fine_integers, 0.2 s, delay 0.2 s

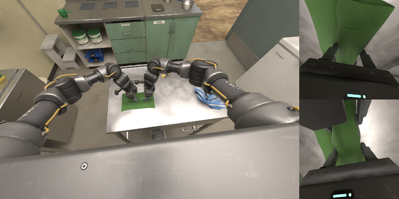R 535 -29 858, -3 21 -98, 100 -1 -3, 69. L 537 42 858, -2 -31 -95, 100 -1 -2, 70. Base. Head -7 60. Camera 116 -8 1536, 49 -6 -87, -12 -99 0
53539,-2941,85777,-21108,-20853,-1909,6870,53691,4242,85831,20678,20497,-3468,6955,0,0,0,-1216,10503

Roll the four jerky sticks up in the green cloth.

53501,-2924,85787,-21142,-20906,-1987,6424,53661,4174,85909,20683,20515,-3497,6359,0,0,-4,-1213,10504
